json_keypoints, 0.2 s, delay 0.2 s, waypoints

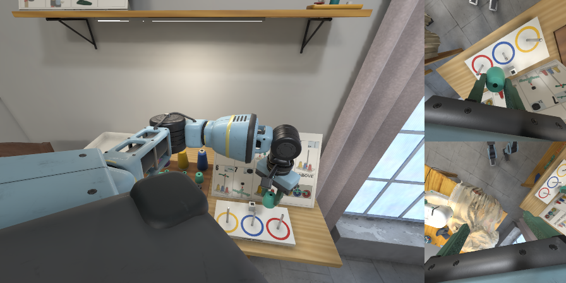R 402 -159 498, 0 0 -100, 0 100 0, 110. L 468 251 174, 0 -1 -100, -3 100 -1, 36. Base. Head 53 34. Camera 98 70 636, 50 66 -56, 80 -61 0
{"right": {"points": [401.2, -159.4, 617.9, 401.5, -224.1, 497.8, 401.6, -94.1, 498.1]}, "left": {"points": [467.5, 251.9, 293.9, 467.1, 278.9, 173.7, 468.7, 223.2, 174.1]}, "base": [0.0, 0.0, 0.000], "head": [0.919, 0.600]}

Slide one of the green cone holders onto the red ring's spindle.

{"right": {"points": [401.6, -159.3, 617.8, 401.5, -224.2, 497.8, 401.7, -94.2, 497.9]}, "left": {"points": [496.3, 207.2, 271.0, 497.1, 230.9, 151.0, 496.7, 183.6, 151.0]}, "base": [0.1, 0.3, -0.001]}
